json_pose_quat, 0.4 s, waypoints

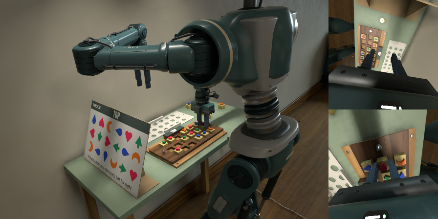R 316 -115 47, 0 1 -100, -100 2 0, 28. L 411 148 321, 0 1 -100, 100 -2 0, 46. Base. Camera -374 764 628, 68 -62 -40, -70 -71 -9
{"right": {"position": [0.316, -0.115, 0.047], "rotation": [0.002, -0.699, 0.715, 0.003], "gripper": 0.028}, "left": {"position": [0.411, 0.148, 0.321], "rotation": [0.002, -0.715, -0.699, -0.002], "gripper": 0.046}, "base": [0.000, 0.000, 0.000]}

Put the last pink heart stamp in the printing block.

{"right": {"position": [0.315, -0.115, 0.036], "gripper": 0.026}}
